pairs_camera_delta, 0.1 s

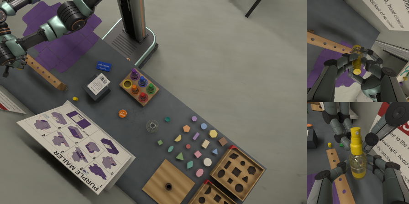R -706 -200 1127, 18 90 39, -87 33 -36, 31, tips 0 -24 144, 12 24 146, -12 24 147. L -689 -193 1081, -38 -1 93, -89 -26 -37, 10, tips 0 15 144, 12 -7 144, -12 -17 145. Base. Camera 1303, 0 -17 -99

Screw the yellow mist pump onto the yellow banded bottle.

R: position x=+0 y=+1 z=+0 rotation rx=+0.2 ry=+0.1 rz=+0.1 grip=-15 thumb thumb_x=+0 thumb_y=+30 thumb_z=-14 index index_x=+0 index_y=-23 index_z=-9 middle middle_x=+0 middle_y=-26 middle_z=-10 | L: position x=-1 y=-1 z=+0 rotation rx=-11.0 ry=-0.4 rz=+26.9 grip=-10 thumb thumb_x=+0 thumb_y=-26 thumb_z=-15 index index_x=+0 index_y=+11 index_z=-5 middle middle_x=+0 middle_y=+27 middle_z=-13 | base forward=+0 left=+0 turn_left=+0.0
